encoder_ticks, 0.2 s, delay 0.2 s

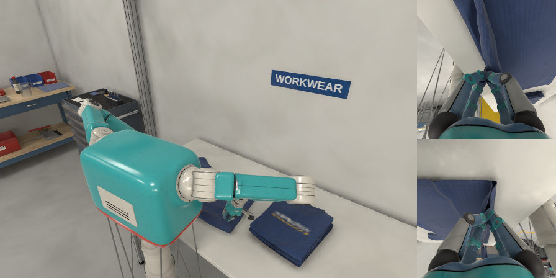R joints 59 69 -99 128 59 -38 -55, 288 -211 89, 3 39 -92, -71 66 26, 0, tips 0 -2 121, 8 0 128, 0 11 127, -6 0 127. L joints 76 85 -111 130 -93 36 76, 299 295 151, -1 -35 -94, 91 38 -15, 2, tips 0 7 123, 5 0 123, 0 -8 125, -10 0 124. Torso joints 560. Base. Camera -490 -671 1014, 71 51 -48, 56 -83 -4
2716,2830,927,3506,2716,1619,1419,0,0,-2,121,8,0,128,0,11,127,-6,0,127,2918,3018,788,3523,994,2453,2916,2,0,7,123,5,0,123,0,-8,125,-10,0,124,560,0,0,2048

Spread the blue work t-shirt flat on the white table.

2669,2853,941,3568,2618,1596,1484,0,0,18,106,-35,0,94,0,-28,93,34,0,94,2848,3140,770,3620,1006,2363,2871,0,0,-17,105,-28,0,94,0,26,95,23,0,97,560,0,0,2048
